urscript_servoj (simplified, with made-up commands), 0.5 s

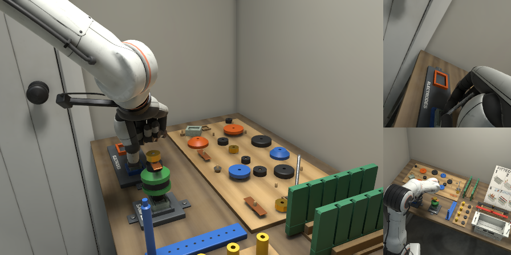R joints 26 9 124 41 59 -127, 520 -52 886, 3 8 -100, 68 73 8, 0, tips 25 54 154, 27 76 156, 9 63 89, -14 60 80, -31 59 73. Torso joints 453. Camera 155 -610 1228, 65 66 -38, 69 -72 -5
servoj([0.4562, 0.1545, 2.1710, 0.7101, 1.0306, -2.2242])
rq_move(255)
set_thumb([0.025, 0.054, 0.154])
set_index([0.027, 0.076, 0.156])
set_middle([0.009, 0.063, 0.089])
set_ring([-0.014, 0.060, 0.080])
set_little([-0.031, 0.059, 0.073])
set_torso([0.453])

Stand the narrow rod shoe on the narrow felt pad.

servoj([0.4563, 0.1938, 2.1851, 0.7581, 0.9975, -2.2734])
set_thumb([0.025, 0.058, 0.153])
set_index([0.027, 0.073, 0.155])
set_middle([0.009, 0.064, 0.089])
set_little([-0.030, 0.059, 0.073])
